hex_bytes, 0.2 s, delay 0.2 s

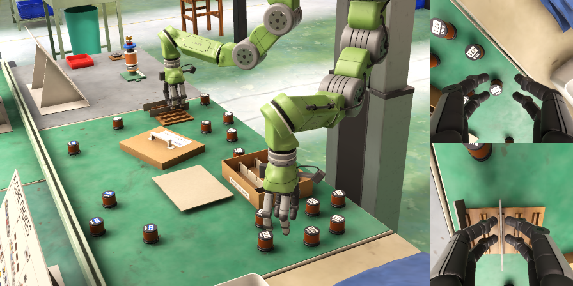R -182 740 1920, 0 100 0, 43 0 -90, 12, tips 18 -14 147, 18 14 146, -18 14 146, -18 -14 146. L 117 682 1027, 0 100 0, -37 0 -93, 43, tips 18 30 147, 18 -29 146, -18 -29 146, -18 29 146. Base. Camera 779, -2 43 90, 100 5 0

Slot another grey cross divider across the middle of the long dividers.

800800800800800800FFF8008278008007E68018007E680180081A801800800800800800800A7E800800800800800800800800800800800800800800800
